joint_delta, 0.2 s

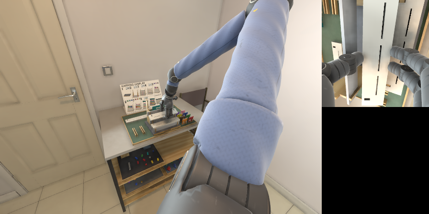R joints 12 129 -48 117 -32 4 -38, 463 -834 144, 30 -21 -93, -77 53 -37, 43, tips 0 -31 176, 15 34 178, -15 34 178. Torso joints 610. Base. Head -62 28. Camera 95 -89 654, 41 -77 -48, -88 -47 0

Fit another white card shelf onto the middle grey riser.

R497495501499500495500485t500521493i500482495m500482495 B500500500 E500500
